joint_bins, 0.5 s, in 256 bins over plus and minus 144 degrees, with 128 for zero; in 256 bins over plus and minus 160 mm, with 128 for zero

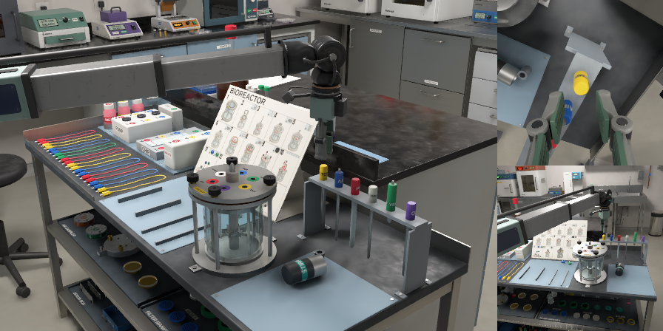R joints 28 94 241 241 0 -94 35, 882 -436 1014, 0 0 -100, 89 46 0, 32. Torso joints 681. Base. Camera -18 -1361 1501, 55 75 -38, 80 -60 -2

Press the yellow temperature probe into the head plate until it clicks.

128 126 127 127 128 130 128 85 128 128 128 128
